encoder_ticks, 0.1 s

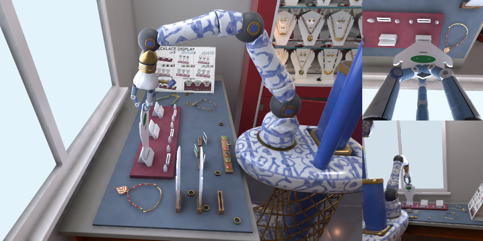R joints 3 27 15 76 -9 70 -49, 599 59 1155, 16 0 -99, 47 88 7, 1, tips 0 -8 145, 6 2 145, -10 5 146. Torso joints 585. Base. Camera 412 826 1602, 5 -83 -55, -100 -6 -1
2086,2350,2221,2909,1945,2842,1487,1,0,-8,145,6,2,145,-10,5,146,585,0,0,2048

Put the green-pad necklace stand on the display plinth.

2077,2391,2216,2850,1933,2840,1487,0,0,1,141,-8,-4,136,4,-3,137,585,0,0,2048
